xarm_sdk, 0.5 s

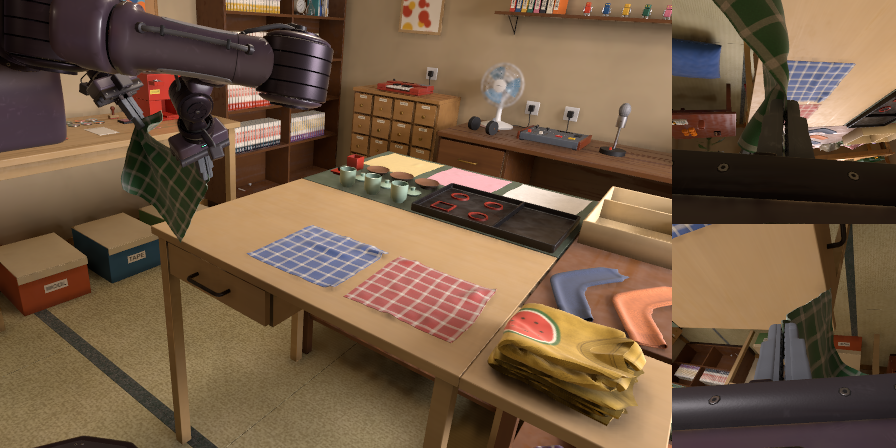R 429 -67 998, 41 34 -85, -91 27 -33, 2. L 423 152 1070, 24 -56 -79, 97 14 19, 2. Base. Camera -244 -889 1332, 76 52 -39, 59 -81 6
right.set_servo_cartesian([428.6, -66.7, 997.5, -159.0, 24.7, -97.4])
right.set_gripper_position(15)
left.set_servo_cartesian([423.0, 152.3, 1069.6, 166.8, 35.5, 90.6])
left.set_gripper_position(16)
base.move(0.0, 0.0, 0.0)

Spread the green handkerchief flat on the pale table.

right.set_servo_cartesian([418.9, -72.9, 1027.2, -161.0, 12.8, -94.1])
right.set_gripper_position(2)
left.set_servo_cartesian([415.6, 159.3, 1046.9, 166.4, 42.5, 90.3])
left.set_gripper_position(0)
base.move(0.1, -0.1, 0.0)
